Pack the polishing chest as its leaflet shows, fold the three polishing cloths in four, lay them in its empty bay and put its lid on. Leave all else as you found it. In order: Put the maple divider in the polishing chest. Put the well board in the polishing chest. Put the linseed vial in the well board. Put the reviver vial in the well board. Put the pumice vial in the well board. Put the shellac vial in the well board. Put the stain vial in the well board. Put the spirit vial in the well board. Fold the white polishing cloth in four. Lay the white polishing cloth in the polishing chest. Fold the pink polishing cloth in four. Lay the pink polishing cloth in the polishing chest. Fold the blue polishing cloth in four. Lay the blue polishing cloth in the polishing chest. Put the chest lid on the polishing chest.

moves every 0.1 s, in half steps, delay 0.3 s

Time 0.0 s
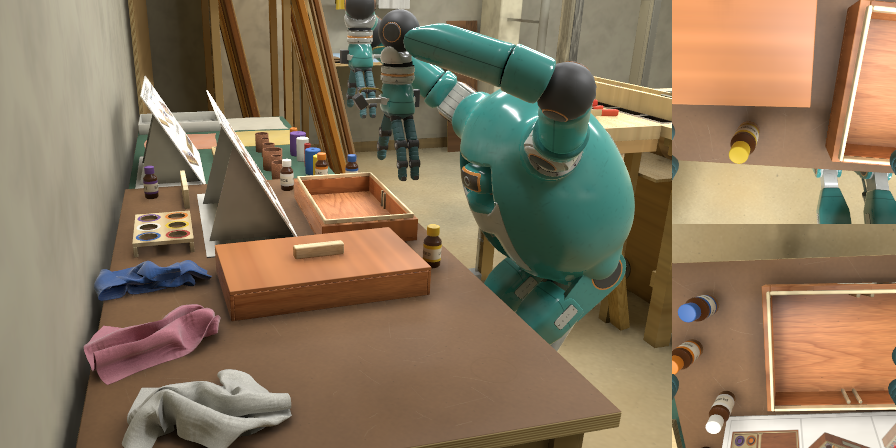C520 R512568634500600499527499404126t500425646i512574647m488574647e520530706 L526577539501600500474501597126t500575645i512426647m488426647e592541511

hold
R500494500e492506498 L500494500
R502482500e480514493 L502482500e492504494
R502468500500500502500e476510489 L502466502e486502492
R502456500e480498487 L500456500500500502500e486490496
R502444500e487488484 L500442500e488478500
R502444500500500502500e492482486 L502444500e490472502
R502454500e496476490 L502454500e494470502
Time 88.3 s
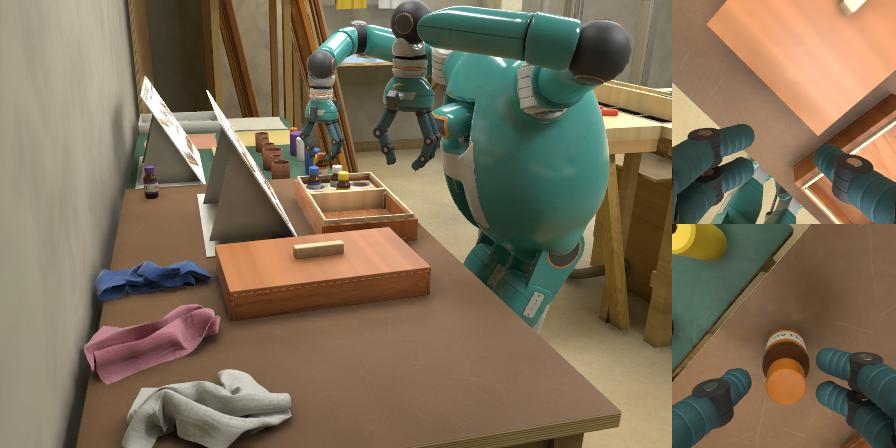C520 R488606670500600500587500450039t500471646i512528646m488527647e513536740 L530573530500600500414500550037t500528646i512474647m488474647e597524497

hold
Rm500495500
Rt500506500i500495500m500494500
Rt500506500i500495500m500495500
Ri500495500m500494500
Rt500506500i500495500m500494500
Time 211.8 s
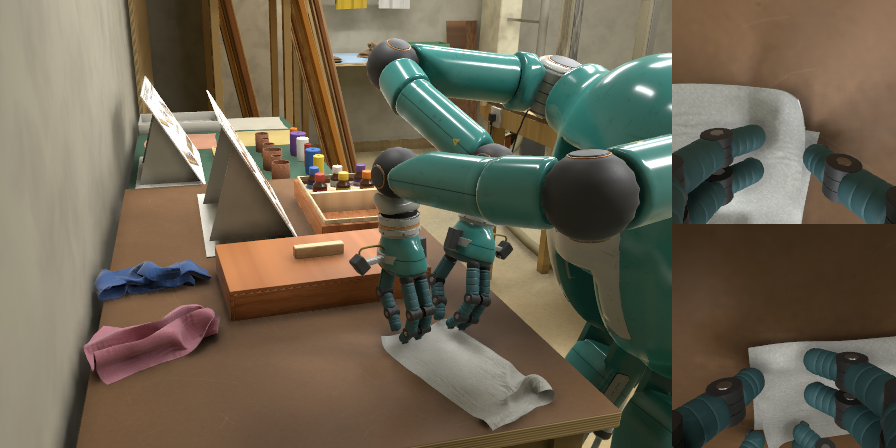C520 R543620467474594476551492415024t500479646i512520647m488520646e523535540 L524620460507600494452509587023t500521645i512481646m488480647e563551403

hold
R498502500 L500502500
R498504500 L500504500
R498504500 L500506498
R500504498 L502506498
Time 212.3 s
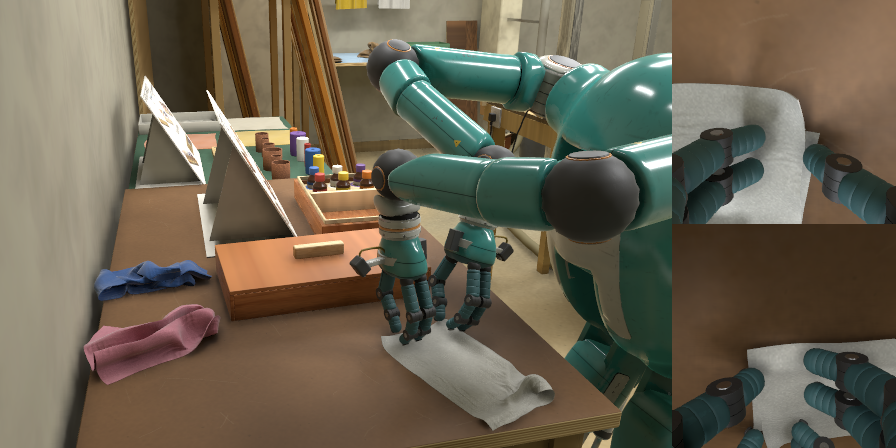C520 R543620467474594476551492415024t500479646i512520647m488520646e523535540 L524621460507600494452509587023t500521645i512481646m488480647e563551403

R500506498 L502506500
R498506498 L502506500
hold
R498506500 Lt500501501
L500506498t500502501
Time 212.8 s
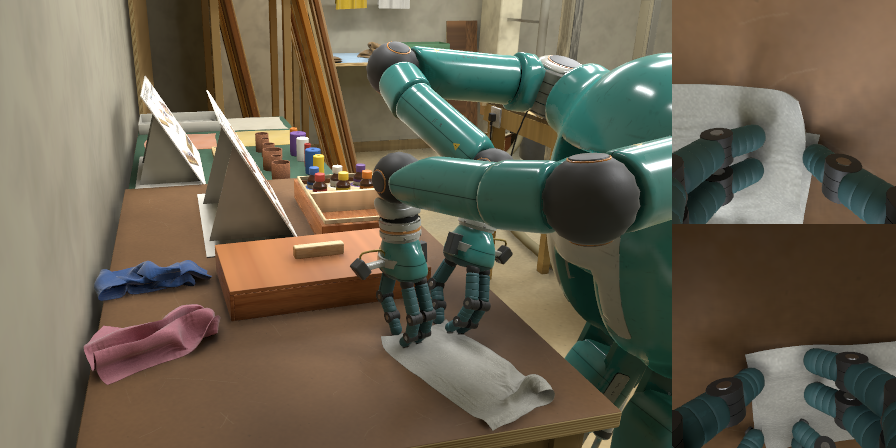C520 R542621466474594476551492415023t500479646i512520647m488520646e523536540 L524622460507600494452508587023t500520645i512481646m488480647e563552403

L500506498500500498500
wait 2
R500504500t500505500i500496500m500496500 L502506498t500497501i500505500m500505500
R500504496 L504506494t500496501
R502504494t500505500m500496500 L504506492m500505500
R502504494t500505500i500496500m500495500 L504506490t500495500i500505500m500505500
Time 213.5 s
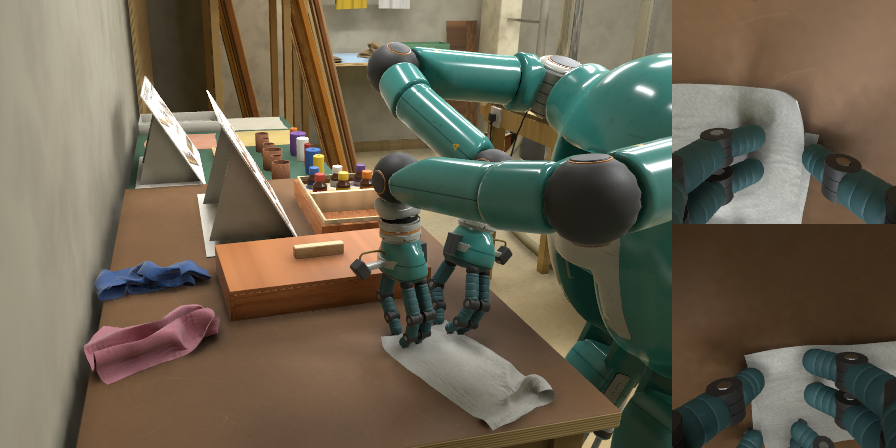C520 R543621466474593475551492415020t500481646i512519646m488518646e523536540 L524622460507600495452508587020t500519645i512482647m488482647e563552402

R502504494t500505500i500496501 L504504490t500495500i500505500m500505500
R502504494t500505500m500495500 L504504490t500495500i500505500m500505500
R500504494t500505500i500497501m500495500 L504504492t500495500i500505500m500505500
R500504494t500505500i500497501m500495500 L504504492t500495500i500505500m500505500
R500504496t500505500i500497501m500495500 L504504492t500495500i500505500m500505500
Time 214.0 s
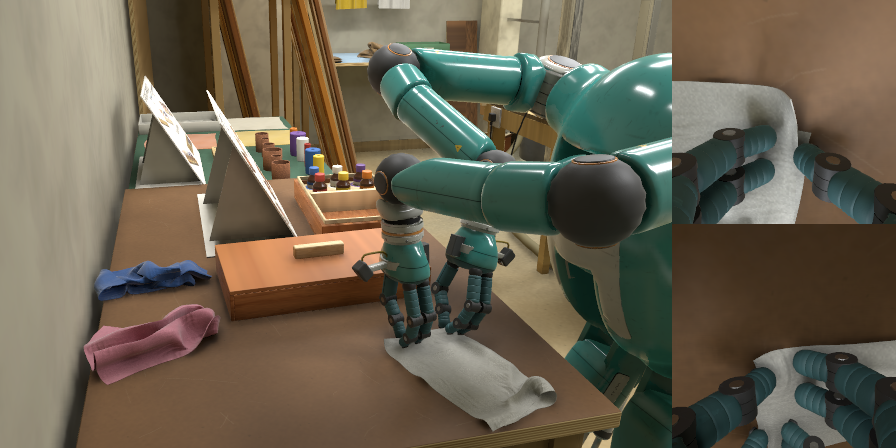C520 R543621464474594475551492415007t500488646i512512646m488513646e524536538 L525622458507600495452508587007t500513646i512489647m488488647e564552401

Rt500505500i500497501m500495500 Lt500495500i500505500m500505500
R498506500t500505500i500497501m500495500 L500506498t500495500i500506500m500506500
Rt500506500i500497501m500495500 Lt500494500i500506500m500506500
R498506502i500496501m500495500 Lt500496499i500502499
Rm500495500 Lt500488494i500511495m500508496
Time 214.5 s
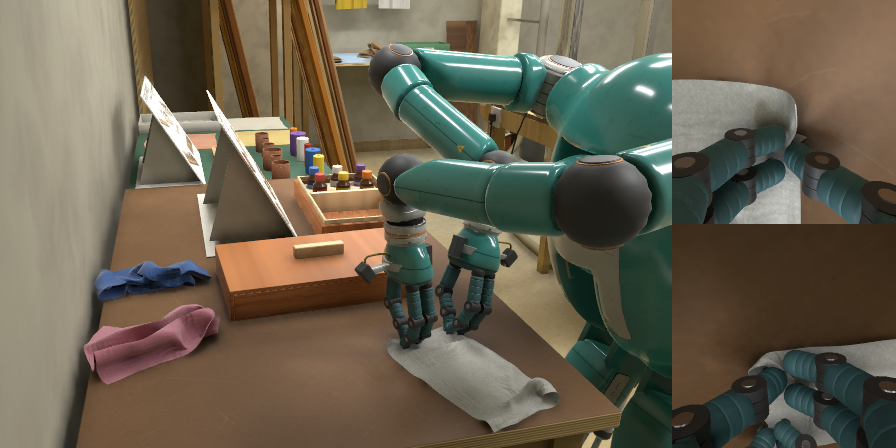C520 R544621463474594475551492415000t500494646i512507646m488506647e524536537 L526622457507600495452508587000t500508646i512493648m488495647e565552400

Ri500495500 L500508498t500478488i500519491m500515492
Rt500508496i500496498m500495497 Lt500472482i500525487m500521488
Rt500518490i500489494m500487493 Lt500475485m500519489
Rt500526484i500482491m500480489 Lt500478486
Rt500528482i500478489m500479488 Li500516491
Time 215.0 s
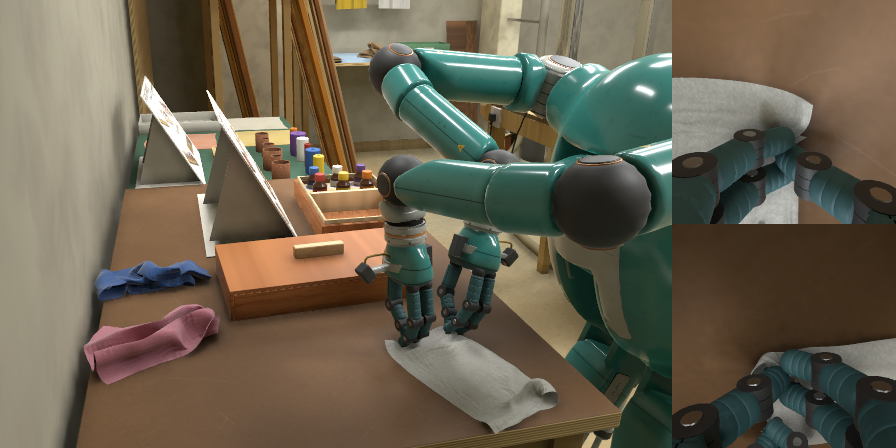C520 R544621463475594475551491415000t500495647i512506647m488503648e524536537 L526622457507600494452508587000t500501644i512501645m488500646e565552400

Ri500483491
Rt500523484
hold
R500502500t500522485 L500500500
R500498498 L500494498
R502490496 L502488496
R504478492t500520487i500486493m500482490 L504478492
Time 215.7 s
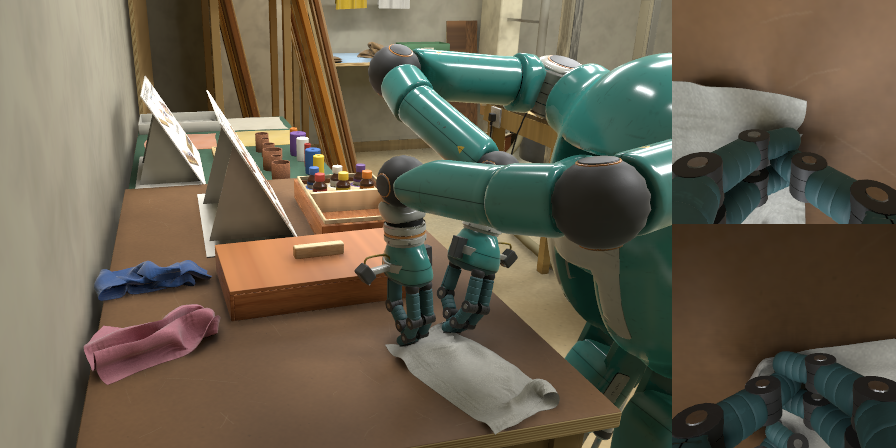C520 R544621463474594476551492414000t500502644i512502644m488501646e524536537 L526622457508600494452509587000t500500644i512501645m488501645e565552400

R506472490t500514492i500490496m500487494 L506472490
R504470490 L504470490
R504472490t500509495i500494498m500491496 L504472492t500505502i500495502m500495501
R502476492t500512493i500492496m500488494 L504478492
R504484494t500515491i500489495m500486493 L504484494
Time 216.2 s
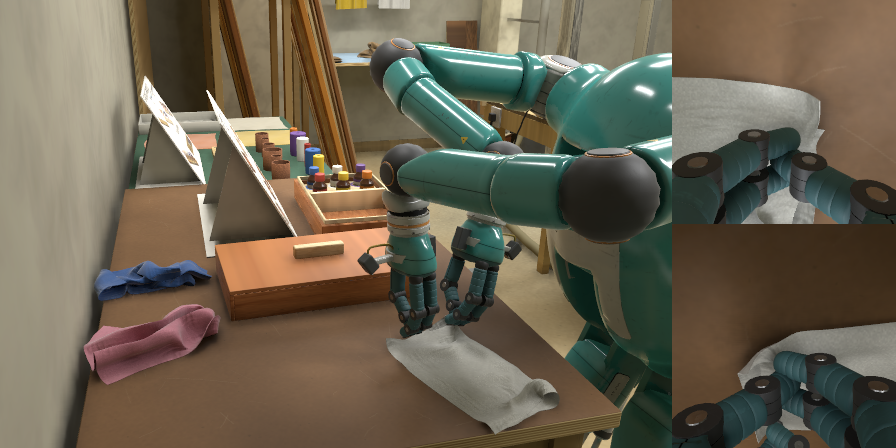C520 R545616462474594476551492415000t500501645i512502645m488502647e525533536 L527616455507600494452509587000t500500644i512501645m488501645e566549398

Rt500497501i500503501m500502500 L502492498t500498499i500501499m500501499
R500498498t500495501i500503501 L500498500i500501499
Lt500500499i500499500m500500499
R500500500t500497500 Lt500502501i500498501m500498501
Rt500499499i500500501m500500499 Lt500502500m500499500
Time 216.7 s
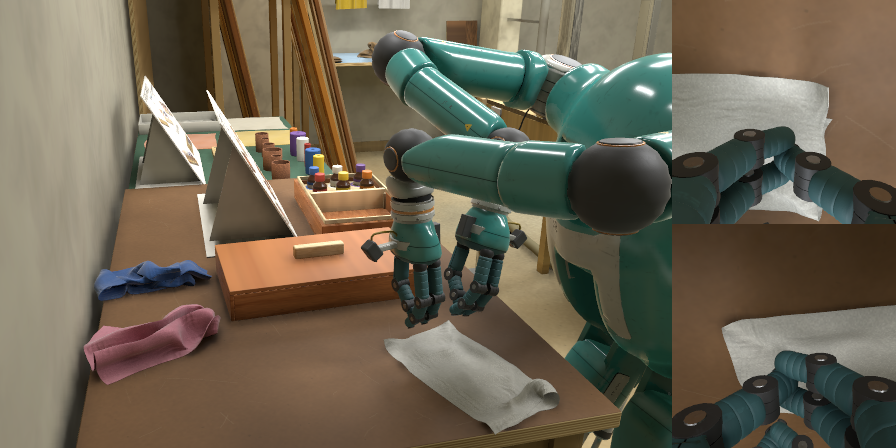C520 R546612460474594476551492415000t500498645i512504646m488503647e525531535 L528612454507600494452509587000t500502644i512498646m488498646e567546396

Rt500500499i500499500m500499499
Ri500501500m500500499 Lt500502500i500498500m500499500
Rt500499500m500501500
Lt500501500
hold
R500500498502500498500t500497500i500504501m500503500 L498498496t500504501i500495502m500496501
R502498492502500496500t500487501i500513502m500513501 L492496488502500500500t500514502i500486503m500487502
R503496484504500494500t500476501i500522502m500517501 L487494480t500523502i500481502m500478502
R505494476506500492500t500476501i500523501m500523501 L483492469504502502500t500525501i500477501m500477501
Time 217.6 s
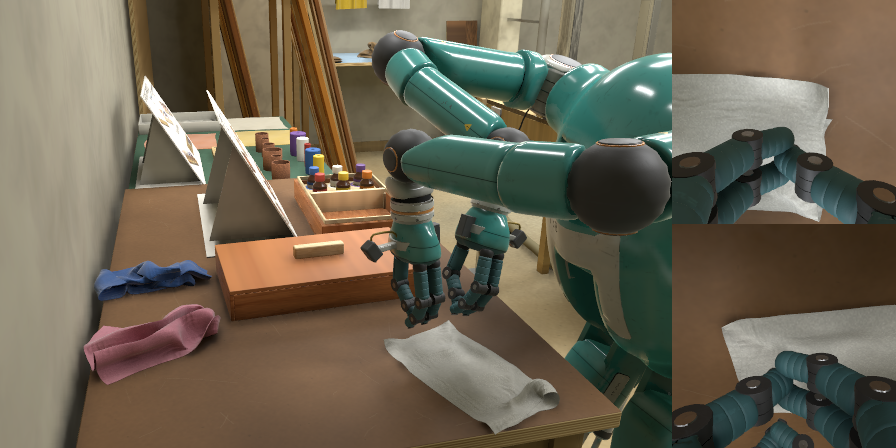C520 R546612460475594476551492414000t500497644i512503645m488503646e525531535 L528612454507600494452509587000t500503643i512498645m488497646e567546396

R505494474508502492500m500518500 L479488463504502502500i500483500m500483500
R505496474508500490500i500508500m500511500 L479488463506502500500t500508500
R505498474508500490500 L481490463504504500500t500502500m500497499
R505498474508500490500 L483490461504504502500i500499499
R505496474508500490500 L487490462t500499500
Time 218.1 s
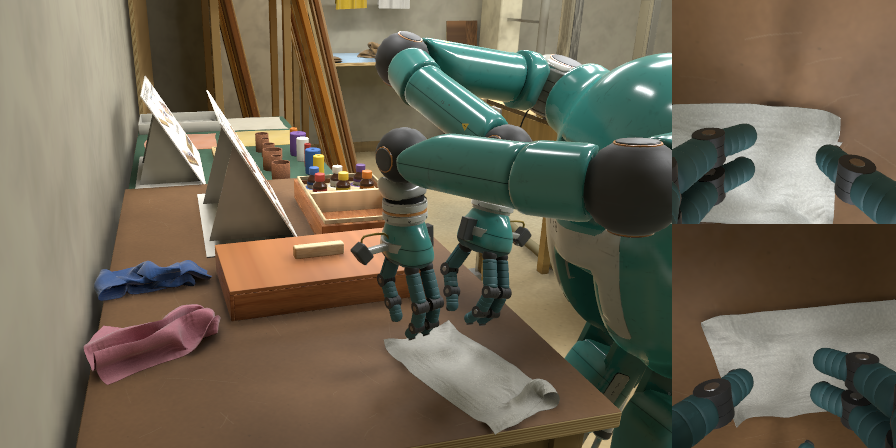C520 R547610454482597482551494414040t500471645i512528647m488527646e527531529 L523610446507600498453505588041t500530645i512472647m488472647e570546392

R503496474508500488500t500501500i500499500 L489490460
R503498474508500488500 L491490460
R503500476510500490500 L493490460t500499500i500501500m500501500
R505500476510500490500e513504468 L495492458
R505500476508500490500 L497492458
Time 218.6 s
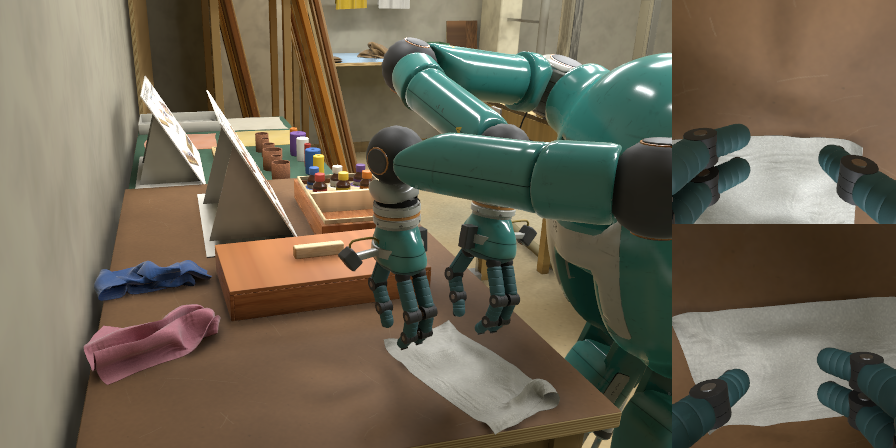C520 R548610448492599490550496413040t500471645i512528647m488528647e529533522 L520607435506600500455503589041t500530645i512471646m488472646e574544388

R503500478506500490500 L497492464
R503498482506500492500 L495490472
R502500490 L497496482
L500500492
R498500500500500500500
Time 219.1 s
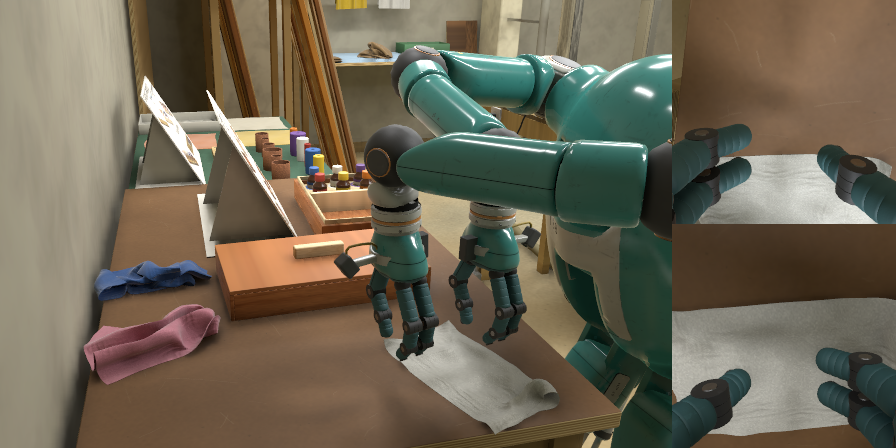C520 R550609442501600499550499413040t500471645i512527647m488528647e533536515 L518604424506600500454503589040t500529645i512472646m488472646e578543384

hold
hold
hold
R500508500
R500516500
R500524500
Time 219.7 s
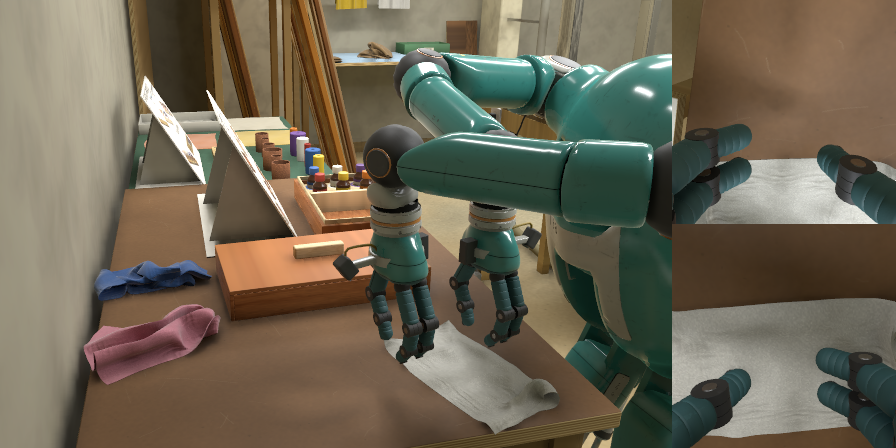C520 R550609441501600499550499413040t500471645i512527647m488528647e533536514 L518604424506600500454503589040t500529645i512472646m488472646e578543384

R500530500
R500532500
R500532500
R500526500
R500518500
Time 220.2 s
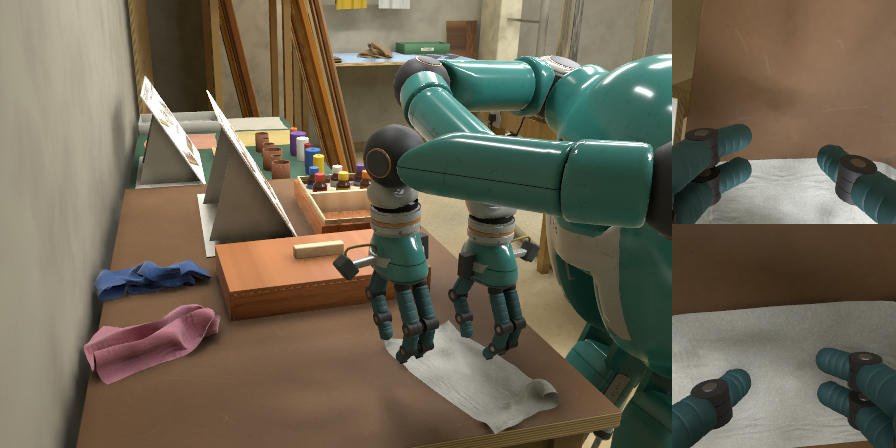C520 R550617441501600499550499413040t500471645i512527647m488528647e533540513 L518605424506600500454503589040t500529645i512472646m488472646e578543384

R500510500
hold
hold
hold
hold
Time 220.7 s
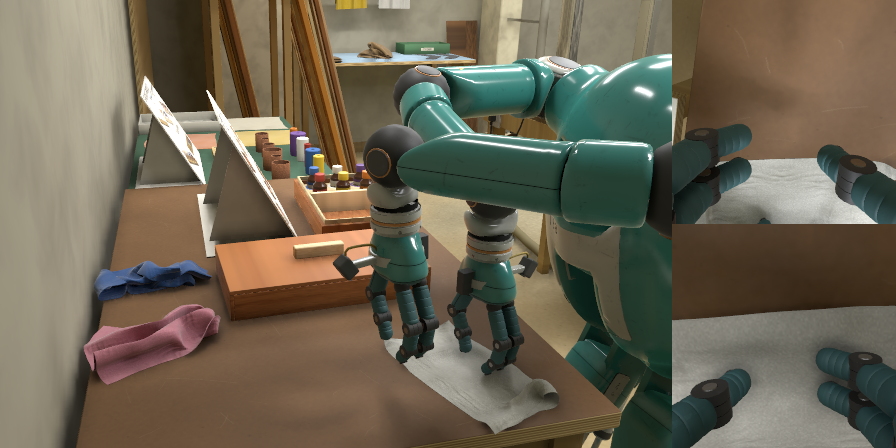C520 R550620441501600499550499413040t500471645i512527647m488528647e533543513 L518604424506600500454503589040t500529645i512472646m488472646e578543384

R500502500
hold
R500504500
R500504500
R500504500
hold
R500502500
hold
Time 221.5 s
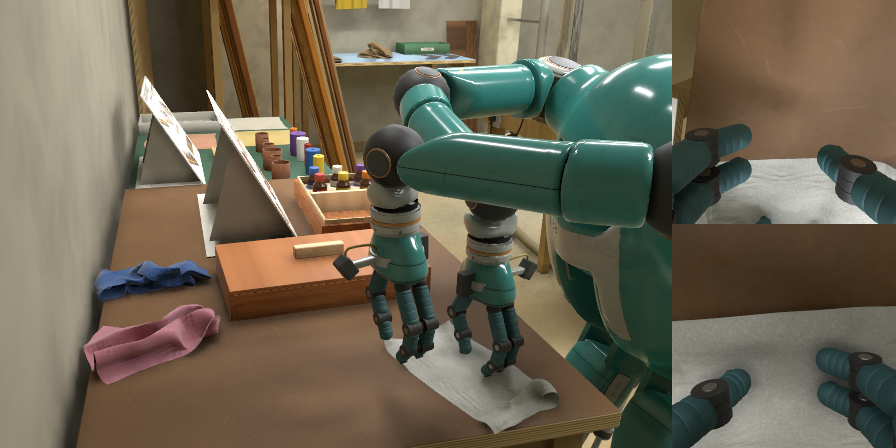C520 R550621441501600499550499413040t500471645i512527647m488528647e533544513 L518605424506600500454503589040t500529645i512472646m488472646e578543384

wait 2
R504500502i500501500
R508502504
R510502506
R510502506
R510502506
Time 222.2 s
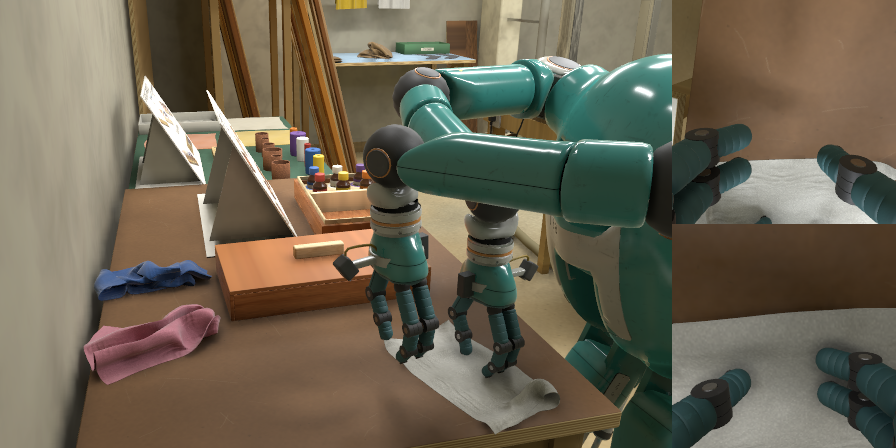C520 R551622442501600499550499413040t500471645i512528647m488528647e533544513 L518605424506600500454503589040t500529645i512472646m488472646e578543384

R510504504m500499500
R512502504
R512502506i500501500
R510504506
R510502506
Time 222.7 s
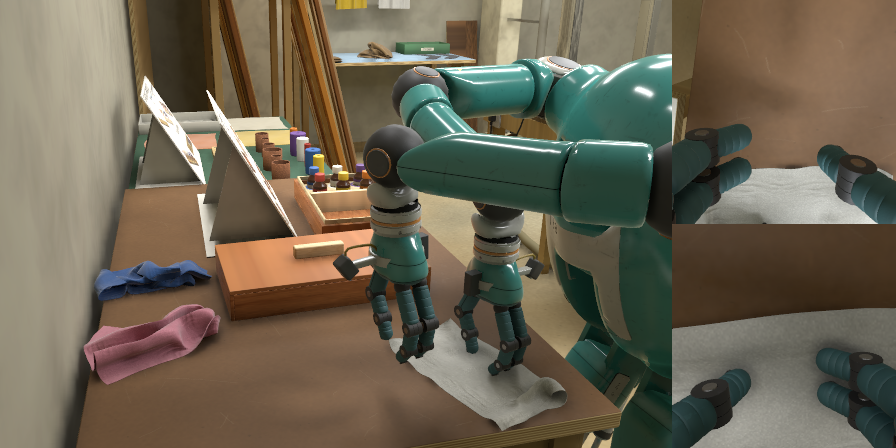C520 R553622443501600499550498413040t500471645i512527646m488528646e533543514 L518605424506600500454503589040t500529645i512472646m488472646e578543384

R512502506
R512504506
R510502506
R510502506m500501501
R512502504
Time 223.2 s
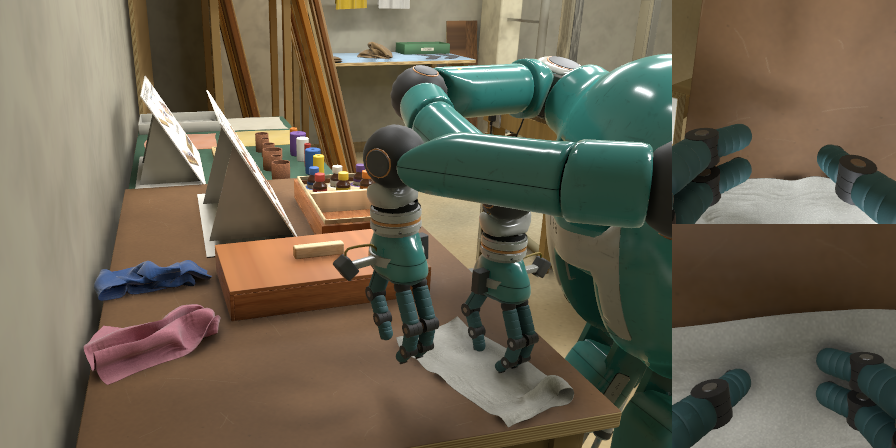C520 R556622445501600499550498413040t500471645i512528646m488527646e532543514 L518605424506600500454503589040t500529645i512472646m488472646e578543384

R512504504i500501501
hold
R502502502
hold
Rm500501500
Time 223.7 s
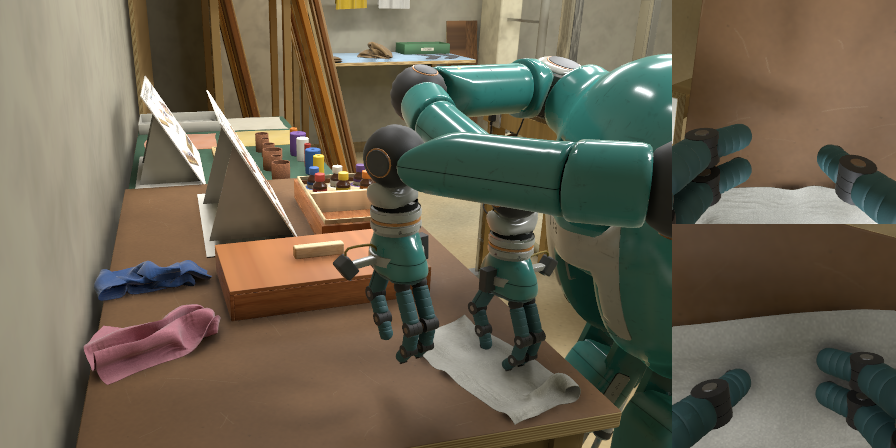C520 R558622446501600498550498413040t500471645i512528646m488527647e532543515 L518604424506600500454503589040t500529645i512472646m488472646e578543384

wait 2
R500498500t500492500i500510500m500511500
R500496500t500486500i500518499m500519499
R500492500500502502500i500518499m500516499
R500486500i500508500m500507500
R498486498500502500500i500501500
R496488496
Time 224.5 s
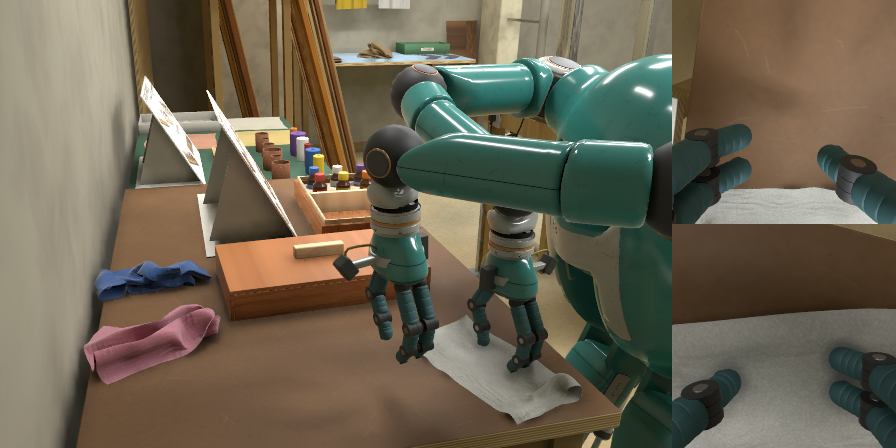C520 R558621446500600499549499413065t500460645i512542646m488542646e532542515 L518605424506600500454503589040t500529645i512472646m488472646e578543384

R492492494i500498500m500499500
R490496490
R490498490
R490500490
R492504492
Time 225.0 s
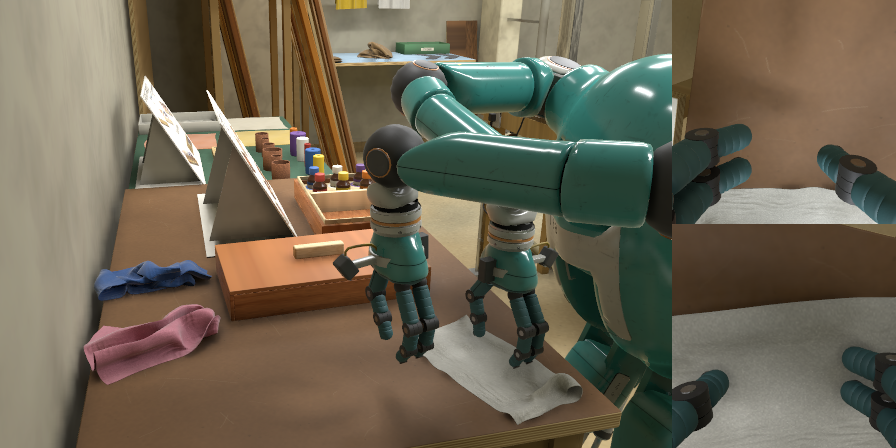C520 R557618445500600499549499413069t500457645i512543646m488543647e532541514 L518604424506600500454503589040t500529645i512472646m488472646e578543384

R496508496
R498510498
R500508500
hold
R500502500
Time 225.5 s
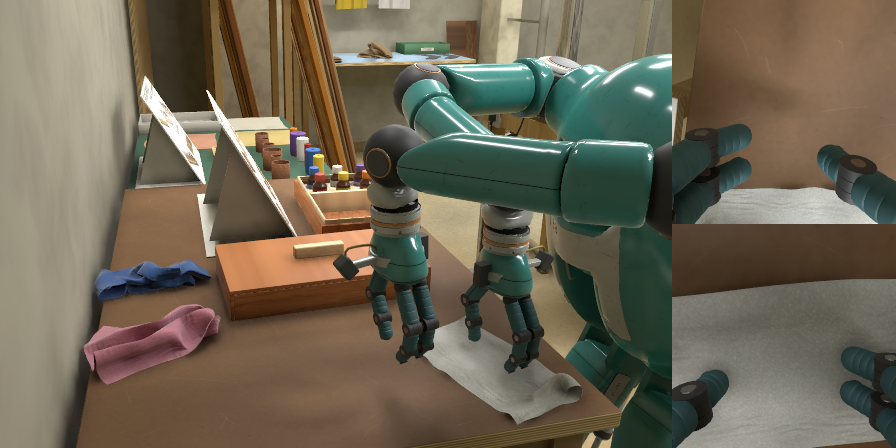C520 R555619443501600499549499413068t500457645i512543646m488543647e533542513 L518604424506600500454503589040t500529645i512472646m488472646e578543384

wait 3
R500502500
R500504500
R500506500
R500506500
R500504500
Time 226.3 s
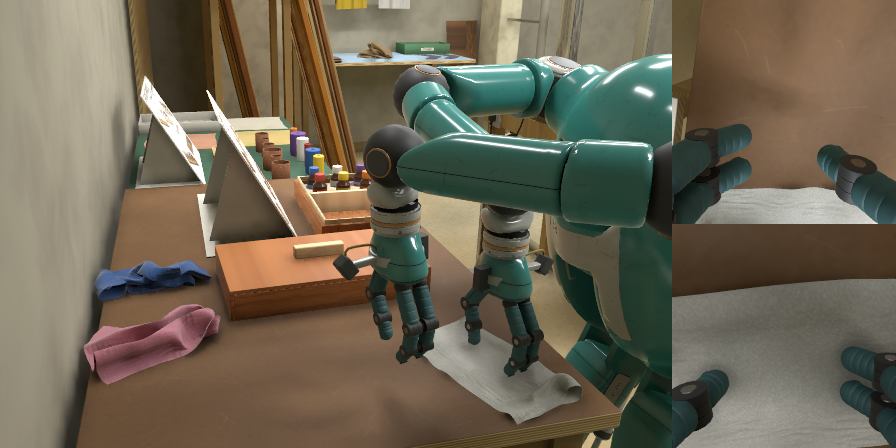C520 R555620443500600499549499413068t500457645i512543646m488543647e533543513 L518604424506600500454503589040t500529645i512472646m488472646e578543384

R500504500
R500506500
R500506500
R500504500
R500504500
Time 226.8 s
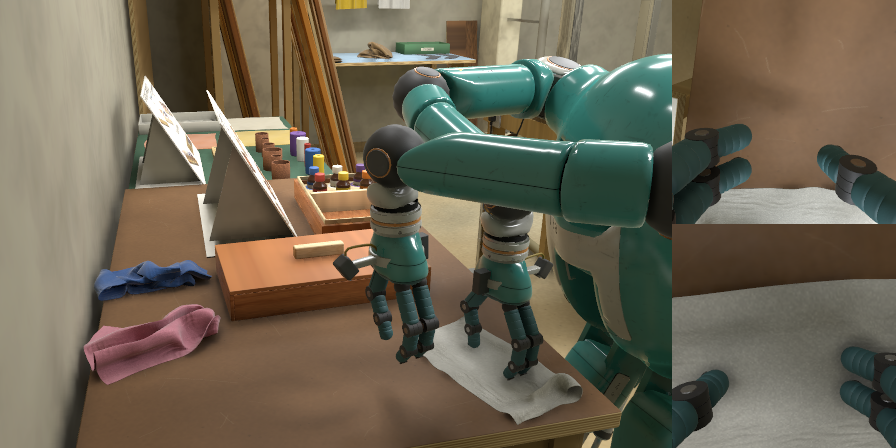C520 R555622443500600499549499413068t500457645i512543646m488543647e533544513 L518604424506600500454503589040t500529645i512472646m488472646e578543384

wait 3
R500506500t500505500i500495500m500495500
hold
R500504502t500505500m500495500
Rt500505500i500495500m500495500
R498506502t500505500i500495500m500495500
Rt500505500m500495500
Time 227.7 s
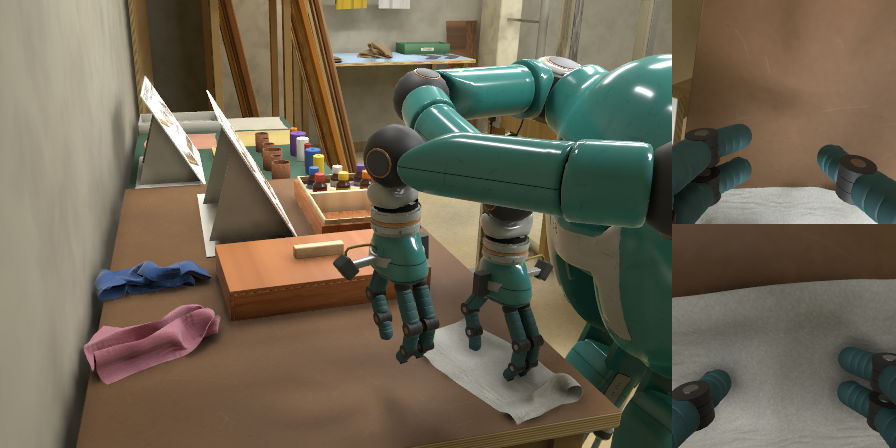C520 R556622443501600498549498413061t500461645i512539646m488539646e533544513 L519605424506600500454503589040t500529645i512472646m488472646e578543384

Rt500505500i500495500m500495500
Rt500505500m500495500
Ri500496500
R500504502t500505500i500496500m500495500
Ri500496500
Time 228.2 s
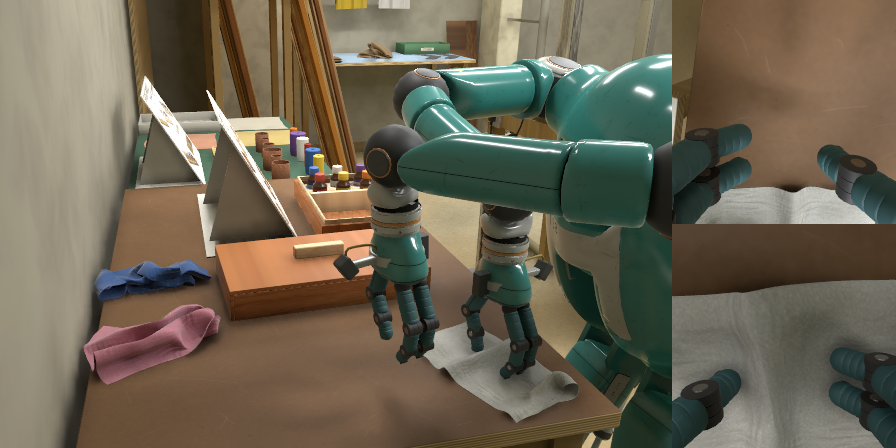C520 R555622443501600498549498413052t500466645i512535646m488535646e533544513 L519604424506600500454503589040t500529645i512472646m488472646e578543384

R500506502t500505500m500496500
Rt500505500i500496500m500496500
Rm500496500
Rt500505500i500496501m500496501
Rt500505500i500496501m500496501
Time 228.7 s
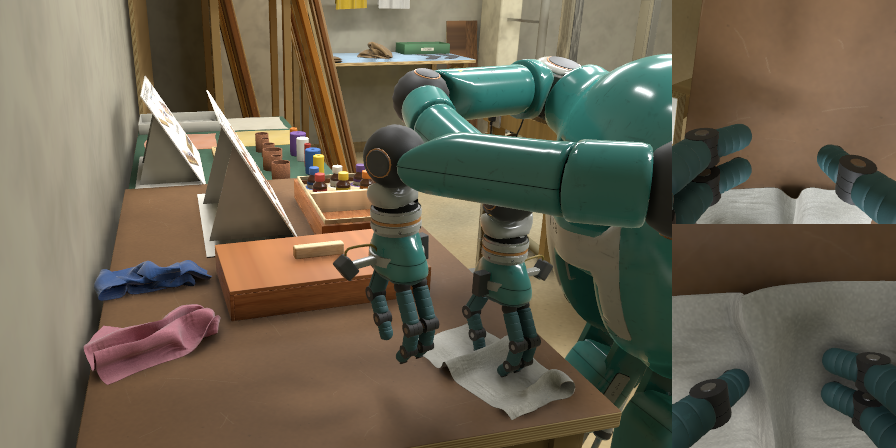C520 R555622443500600498549498413041t500471645i512530646m488529646e533544513 L519604424506600500455503589040t500529645i512472646m488472646e578543384

Rm500496500
R500506502t500505500i500496500m500495500
Rt500505500i500495500m500495500
Rm500495500
R500504502t500505500i500496500m500495500
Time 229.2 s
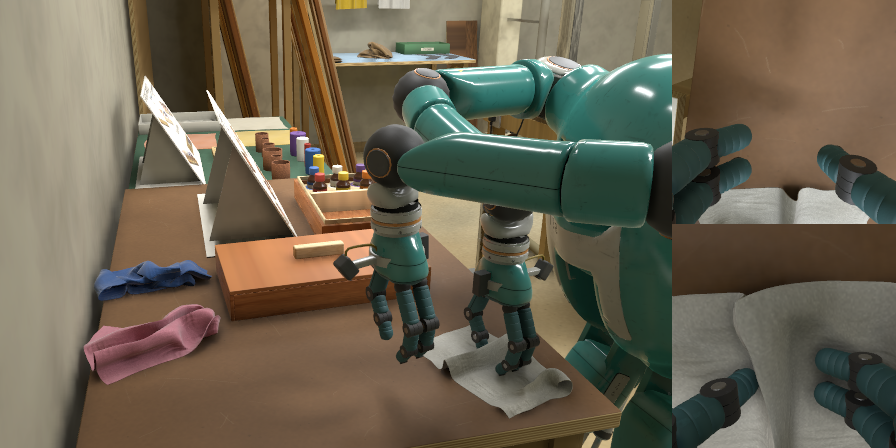C520 R555622443501600498549498413031t500477645i512526646m488525646e533544513 L519605424506600500454503589040t500529645i512472646m488472646e578543384

Rt500505500i500496500m500495500
R500506500t500505500i500496500m500496500
Rt500505500i500496500m500496500
Rt500505500i500496500m500496500
Rt500505500i500496500m500496500
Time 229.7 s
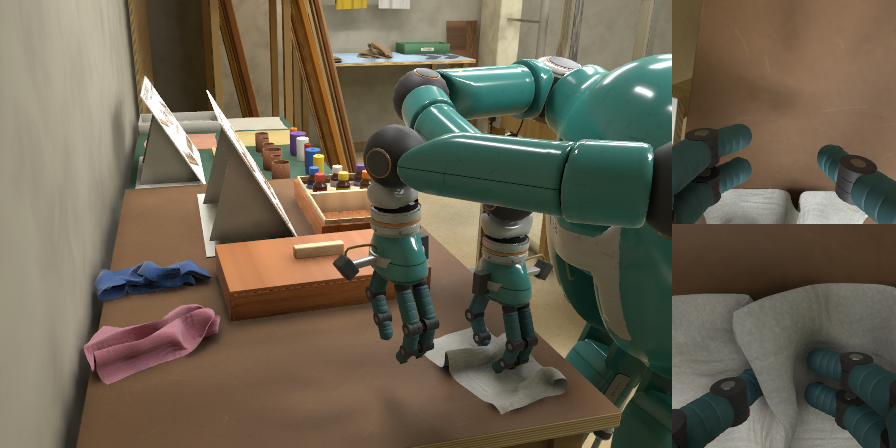C520 R555622443500600498549498413019t500484645i512520646m488518646e533544513 L519604424506600500454503589040t500529645i512472646m488472646e578543384

Rt500505500i500496500m500496500
Rt500505499i500496500m500496500
R502504500t500506499i500496500m500496500
Rt500505500i500496500m500495500
R500506502t500505500i500496500
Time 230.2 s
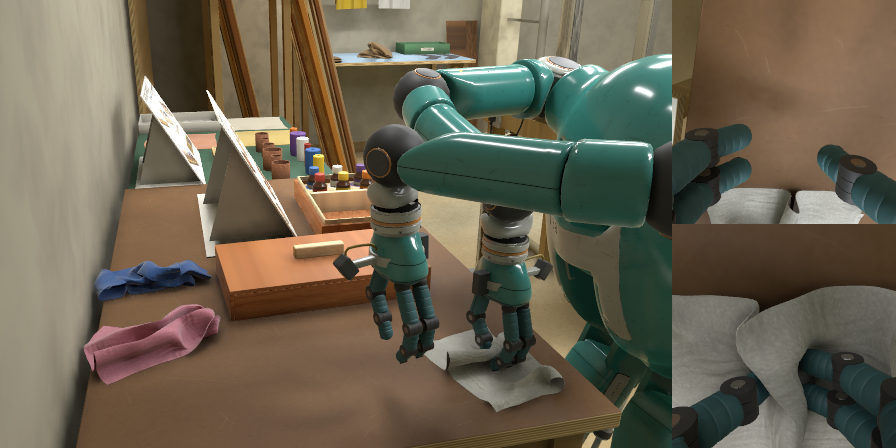C520 R555622443500600499548499413009t500489646i512516646m488513646e533544513 L518604424506600500454503589040t500529645i512472646m488472646e578543384

Rt500505500i500496500m500495500
Rt500506500i500495500m500495500
Rt500501499m500495500
Ri500495500m500494500
Ri500494500m500493499
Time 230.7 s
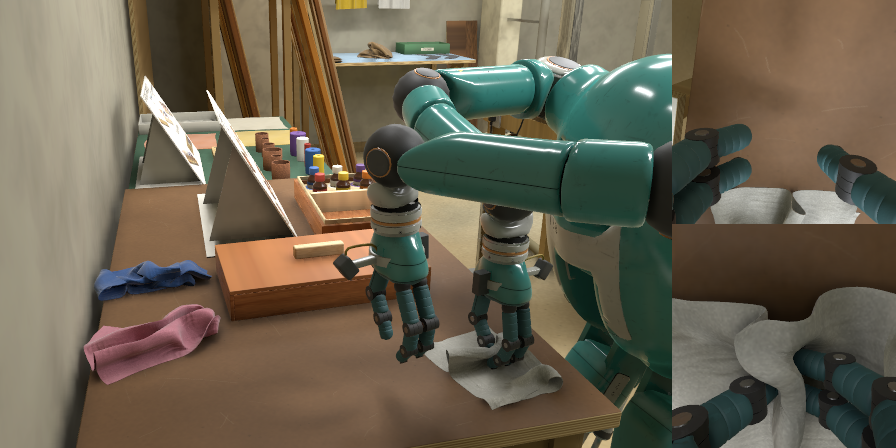C520 R555621443500600499548499413001t500493646i512512647m488509647e533544513 L519604424506600500455503589040t500529645i512472646m488472646e578543384

Rt500502499i500494499m500498499
Rt500502499i500494499m500500499
Rt500507497i500495498m500494498
Rt500517491i500488494m500486494
Rt500525485i500481490m500479490
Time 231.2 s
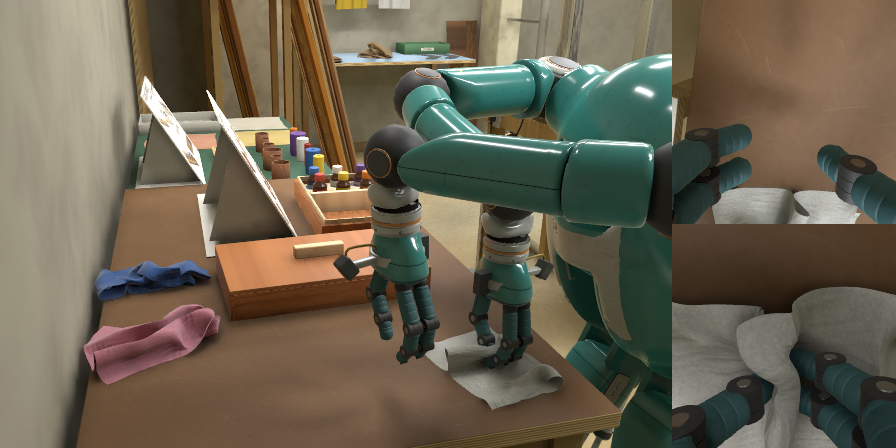C520 R556621443501600498549498413000t500490646i512508647m488507647e533544513 L519605424506600500454503589040t500529645i512472646m488472646e578543383

R500506502t500528483i500479489m500478488
Rt500527484
Rm500480489
hold
hold
R500496500
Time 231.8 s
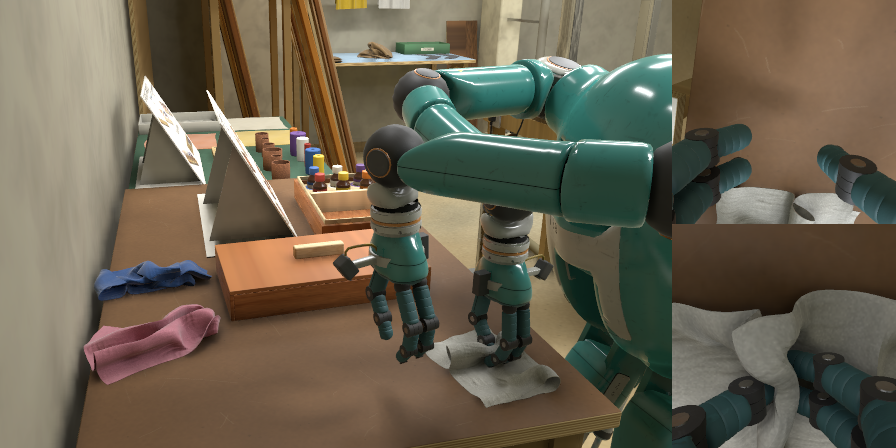C520 R555622443500600499549499413000t500492645i512506646m488504646e533544513 L519604424506600500454503589040t500529645i512472646m488472646e578543384

R500490500
R498480500t500525485i500482491
R498472500
R498468500
R500468500
R500468500
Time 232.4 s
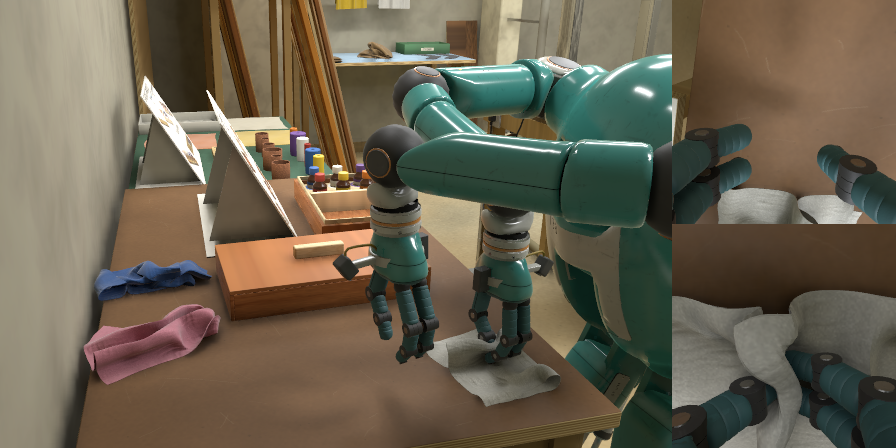C520 R555619443500600499549499413000t500493645i512506646m488504646e533542513 L518604424506600500454503589040t500529645i512472646m488472646e578543383

R498468500
R496470502
R496470502
R496470502
R494470504
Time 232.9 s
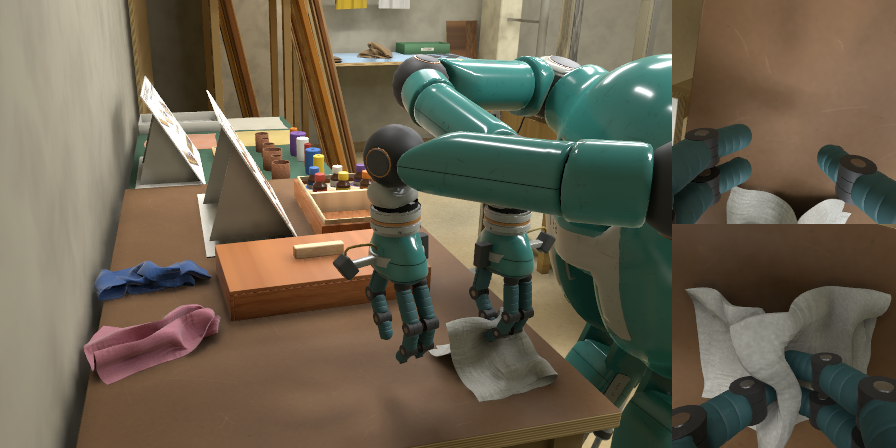C520 R555610443500600499549499413000t500493645i512505646m488504646e533537515 L518604424506600500454503589040t500529645i512472646m488472646e578543383

R492470504
R492470504e500478508
R492470504
R494470504
R496476504
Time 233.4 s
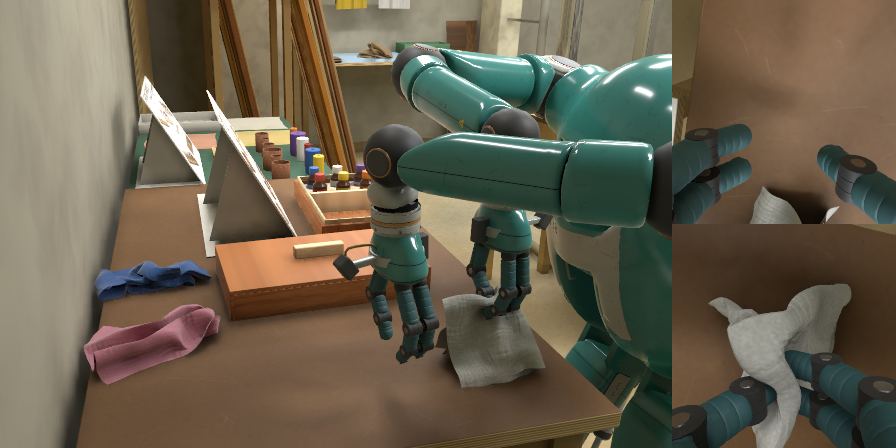C520 R553601444501600499549499413000t500493645i512505646m488504646e532533517 L518604424506600500454503589040t500529645i512472646m488472646e578543384

R496484504
R496492502
hold
hold
hold
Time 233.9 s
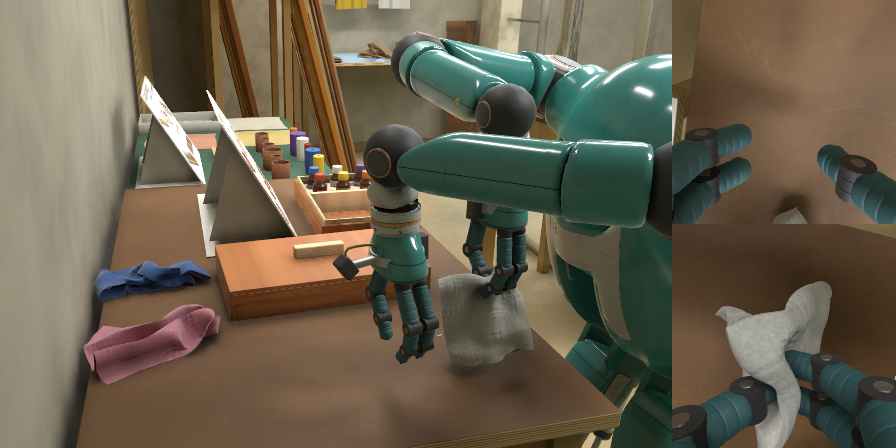C520 R552595445501600499549499413000t500493645i512505646m488504646e532530518 L518604424506600500454503589040t500529645i512472646m488472646e578543384

hold
hold
hold
hold
hold
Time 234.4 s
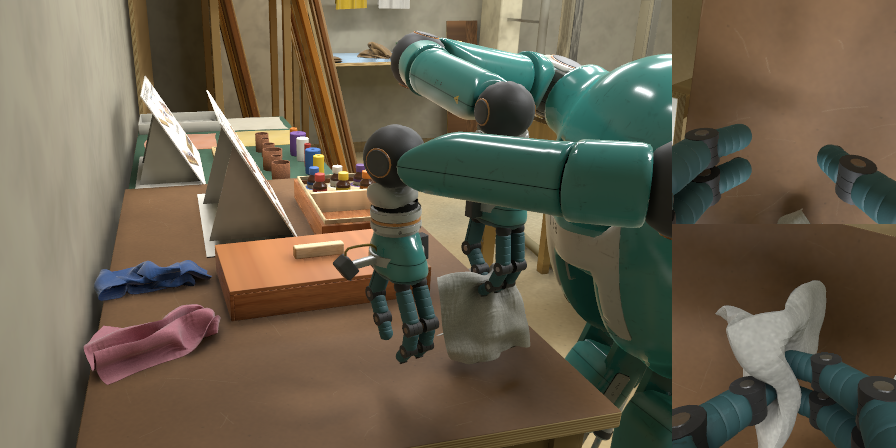C520 R551595445500600499549499413000t500493645i512505646m488504646e532530518 L518604424506600500454503589040t500529645i512472646m488472646e578543384

hold
R500500502500502500500
R498498512
R493494526500504500500
R489490542500506500500
R484490553500506500500
R482490557500506500500e480486557
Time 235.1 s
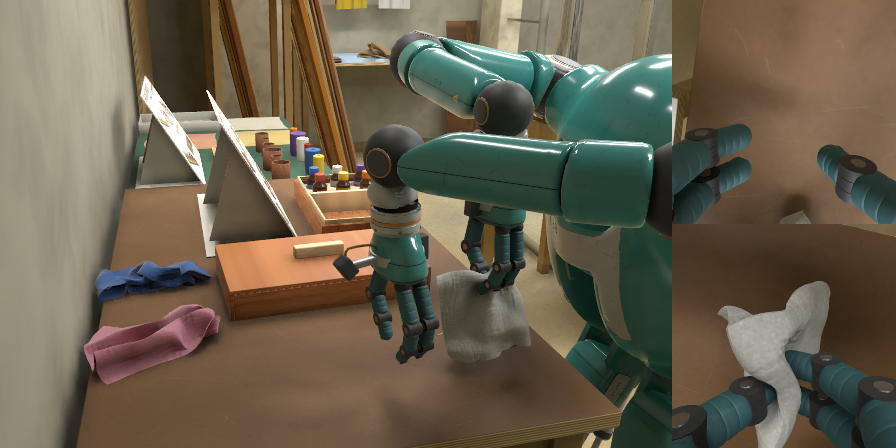C520 R551595447500600499547499412000t500493645i512505646m488504646e531529521 L518604424506600500454503589040t500529645i512472646m488472646e578543384

R482488559500508498500e484484557
R484488559502508498500
R484488557502506500500
R484490557502506500500
R484490557500508500500
